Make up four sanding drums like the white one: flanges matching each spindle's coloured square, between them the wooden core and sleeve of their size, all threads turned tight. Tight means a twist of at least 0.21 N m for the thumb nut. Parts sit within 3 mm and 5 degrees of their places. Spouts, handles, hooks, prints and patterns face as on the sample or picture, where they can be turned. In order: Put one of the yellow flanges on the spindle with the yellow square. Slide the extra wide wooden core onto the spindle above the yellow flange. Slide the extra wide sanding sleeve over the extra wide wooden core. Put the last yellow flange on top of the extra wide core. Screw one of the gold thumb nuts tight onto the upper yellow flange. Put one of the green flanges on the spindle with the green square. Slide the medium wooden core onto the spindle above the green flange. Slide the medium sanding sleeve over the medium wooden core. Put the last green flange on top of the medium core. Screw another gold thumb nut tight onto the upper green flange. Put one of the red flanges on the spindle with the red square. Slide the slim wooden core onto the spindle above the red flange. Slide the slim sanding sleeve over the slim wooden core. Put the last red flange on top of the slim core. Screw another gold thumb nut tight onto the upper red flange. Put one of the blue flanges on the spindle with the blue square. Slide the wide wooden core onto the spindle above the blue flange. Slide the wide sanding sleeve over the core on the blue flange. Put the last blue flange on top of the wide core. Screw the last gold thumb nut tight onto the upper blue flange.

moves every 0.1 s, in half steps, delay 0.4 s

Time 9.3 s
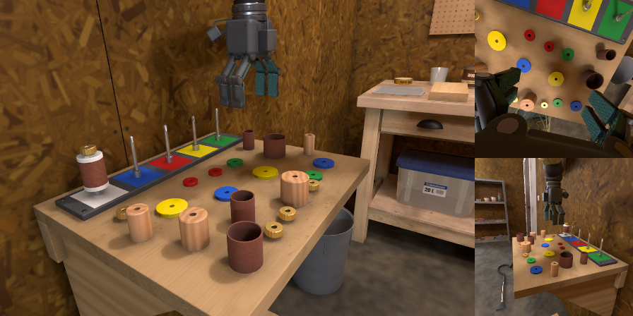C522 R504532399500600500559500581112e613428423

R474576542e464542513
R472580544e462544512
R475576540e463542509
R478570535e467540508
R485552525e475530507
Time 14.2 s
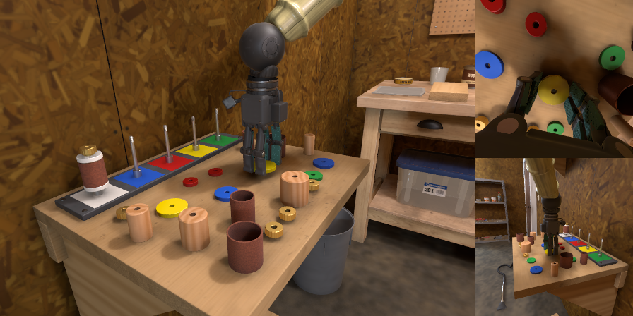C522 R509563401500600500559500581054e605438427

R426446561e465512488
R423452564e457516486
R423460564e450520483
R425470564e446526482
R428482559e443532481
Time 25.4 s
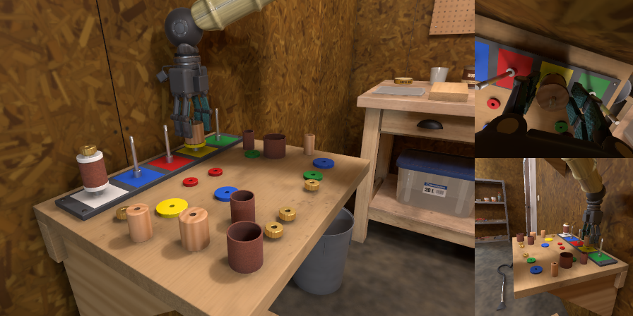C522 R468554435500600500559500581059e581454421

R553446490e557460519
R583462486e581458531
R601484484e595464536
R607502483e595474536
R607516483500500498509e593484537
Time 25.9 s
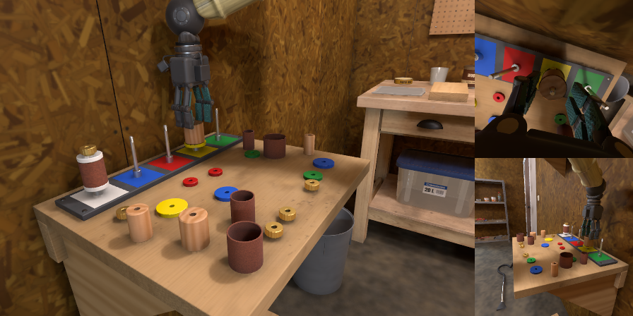C522 R470549435500600500559500581059e584449421

R605524484e586492534
R599532485e579498531
R591538484e570504527
R573536488e555508522
R551528490
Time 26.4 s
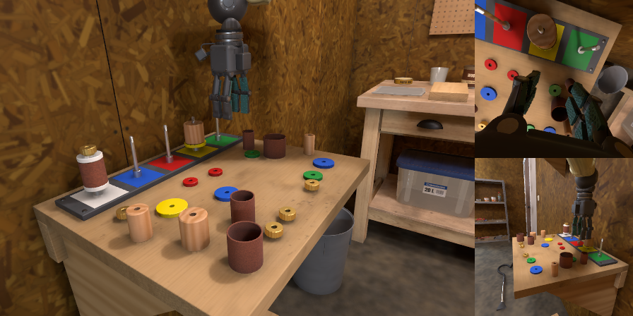C522 R496543431499600500559500581065e609440431

R527516495
R512508498
hold
hold
hold
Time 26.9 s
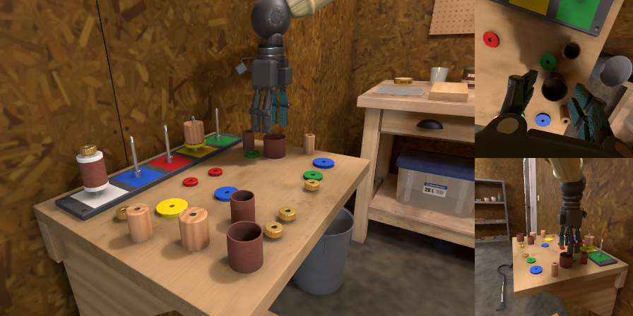C522 R517552427499600500559500581068e626441437

R500508498
R500520498
R500534498
R500540498e487516505
R500534498
R500522498
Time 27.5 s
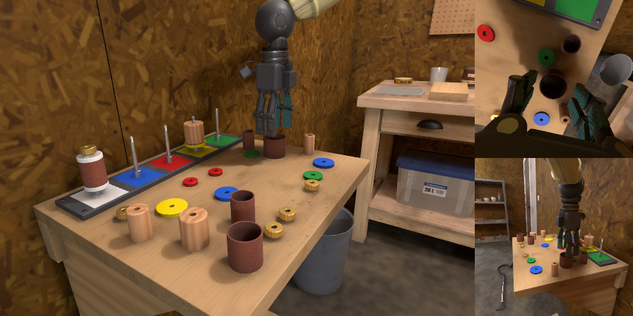C522 R519553427500600500559500581068e626441437

R500508498
hold
hold
R500500500500500500481
hold
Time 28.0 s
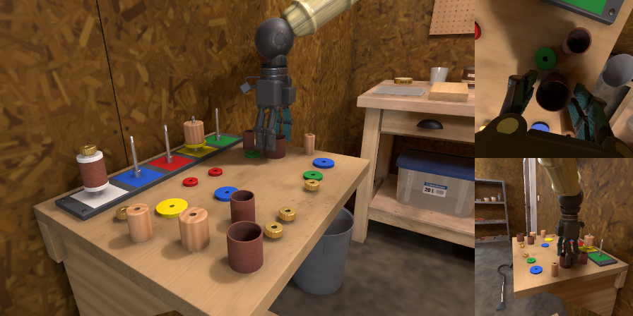C522 R519562427500600500559500581068e623444438

hold
hold
hold
R502498498500500500494
hold
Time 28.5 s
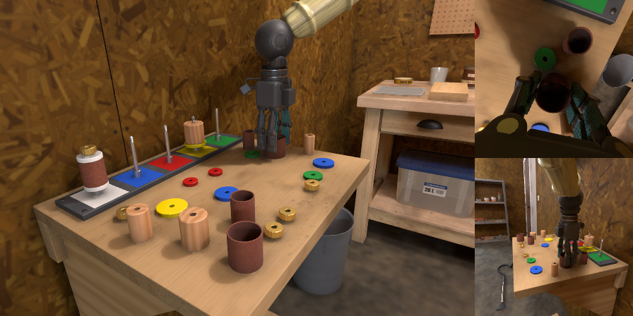C522 R519562427500600500559500581055e623444438

hold
hold
R496486501
R488468502
R470450502e490488490
R448438504e475486485
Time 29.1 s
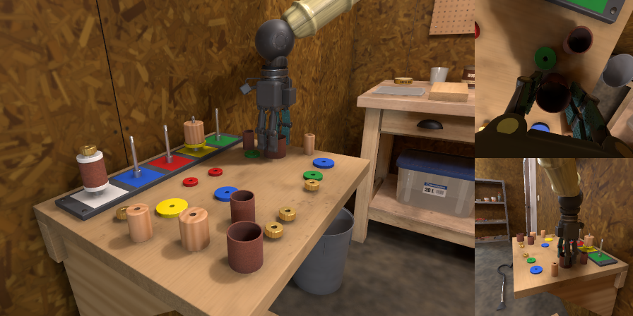C522 R519562427500600500559500581053e623444438

R431434510e457484478
R419434512e446486472
R412440511e437492470
R409444512e430496467
R407450512e426500466
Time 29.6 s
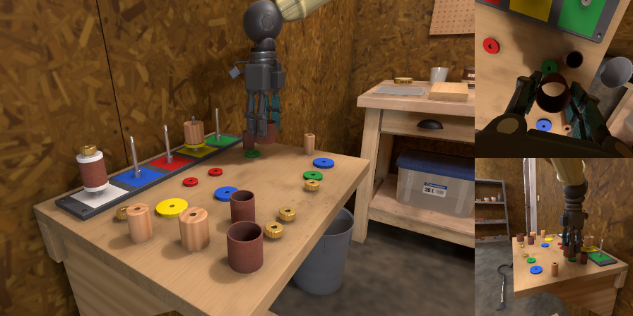C522 R510551428500600500559500581053e621442436

R405458513e422508464
R407470512e419516463
R413482513e422522464
R434496509e442522473
R458502506e462516483
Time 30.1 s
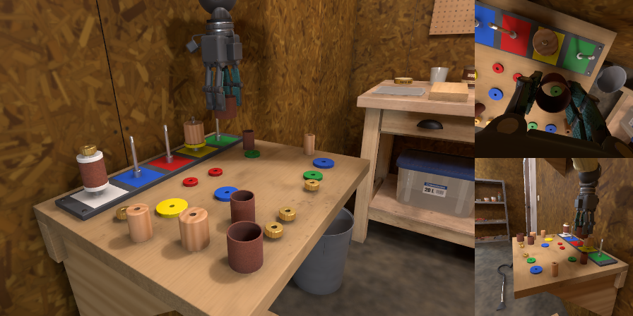C522 R486537432501600499559500581053e603440427

R480502502e484510493
Re498502498
R502500500
hold
hold
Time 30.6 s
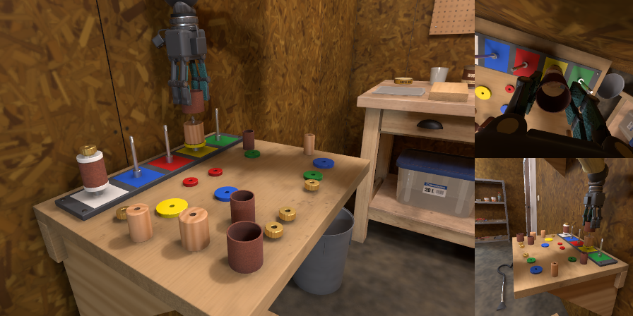C522 R468534434501600500559500581053e585446419

hold
R500510500
R500524500
R500532500
R500532500
R502526498
R502524498
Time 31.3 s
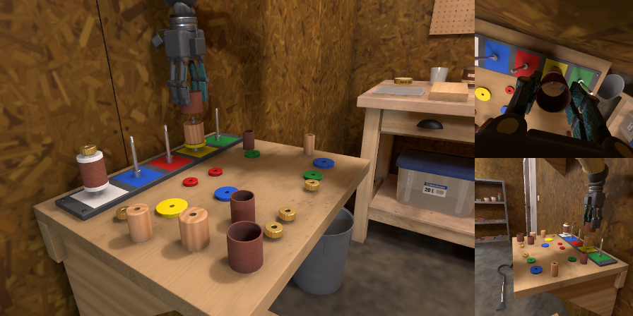C522 R468535435500600500559500581053e584446419

R500528498
R500540498
R500550500e493522507
R500550500e494526509
R500542500
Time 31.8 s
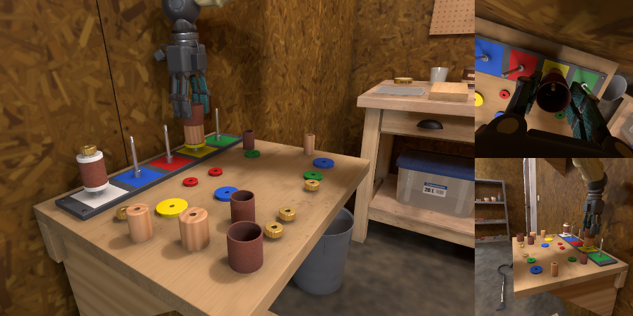C522 R468543435500600500559500581053e583449420

R500532500
R500518500
hold
hold
R500504500500500500511
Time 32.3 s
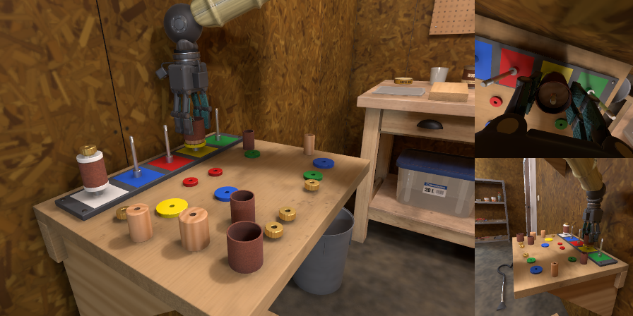C522 R468553435500600500559500581053e581454421

hold
hold
R502498498
R502494498
R502482498
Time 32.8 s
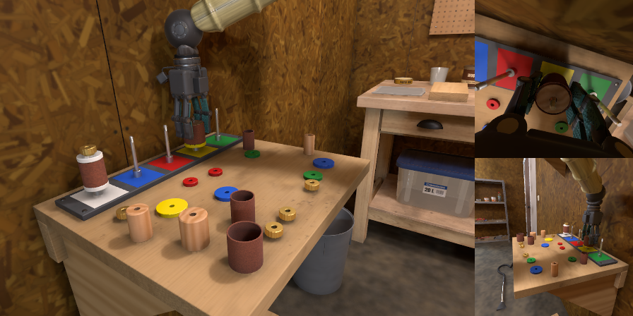C522 R468555435500600500559500581059e580454421

R500466498
R500440492
R500424480500504500500
R499434451502508500500e509462486
R497460423502512500500
